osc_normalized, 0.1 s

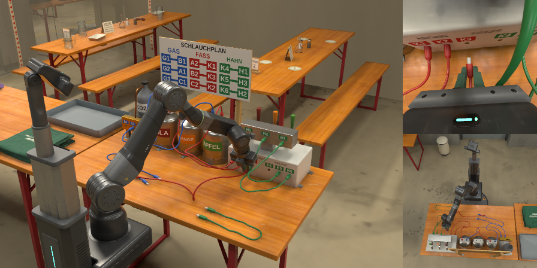R 653 -301 73, 42 1 -91, 1 -100 0, 15. Base. Camera -946 -1060 1099, 76 48 -43, 53 -85 -1

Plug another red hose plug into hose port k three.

[0.011, -0.003, -0.006, 0.000, 0.000, 0.000, 1.00, 0.000, 0.000, 0.000]
